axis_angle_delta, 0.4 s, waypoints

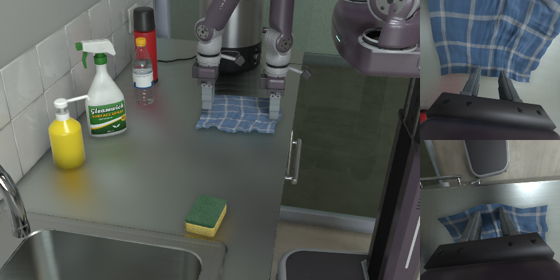R 295 -23 14, -1 0 -100, 1 100 0, 40. L 491 -16 40, 1 0 -100, 6 100 0, 40. Camera 373 1332 709, 7 -86 -51, -100 -9 1

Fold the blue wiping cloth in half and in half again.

right position: 0.1 0.0 -0.3
left position: -0.6 -0.7 -2.6; rotation: -0.02 0.94 0.35 10.0
